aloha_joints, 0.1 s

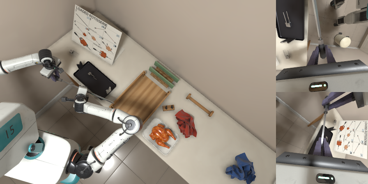R joints 116 35 -108 129 -116 54 15, 460 -11 201, 54 40 -74, 83 -9 55, 7. L joints 109 28 -100 84 -74 99 -44, 487 172 195, -9 12 -99, -98 14 11, 27. Torso joints 391. Base. Camera 169 -391 1286, 33 1 -94, 27 -96 9
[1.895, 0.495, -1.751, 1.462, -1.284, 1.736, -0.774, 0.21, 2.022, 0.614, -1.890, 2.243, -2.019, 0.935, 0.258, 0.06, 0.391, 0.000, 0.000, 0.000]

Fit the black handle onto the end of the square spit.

[1.895, 0.483, -1.748, 1.457, -1.281, 1.737, -0.765, 0.00, 2.023, 0.614, -1.889, 2.245, -2.020, 0.936, 0.259, 0.00, 0.391, 0.000, 0.000, 0.000]
